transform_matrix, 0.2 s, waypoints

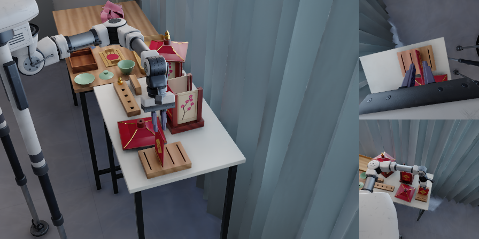R 450 -481 183, -17 -25 -95, -90 43 5, 20. Camera -260 -1274 1090, 55 54 -63, 71 -71 1
matrix: -0.397 -0.903 -0.167 0.450 -0.870 0.428 -0.246 -0.481 0.294 0.048 -0.955 0.183; gripper: 0.020

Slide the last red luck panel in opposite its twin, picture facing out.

matrix: -0.389 -0.906 -0.166 0.450 -0.873 0.420 -0.248 -0.481 0.294 0.048 -0.954 0.162
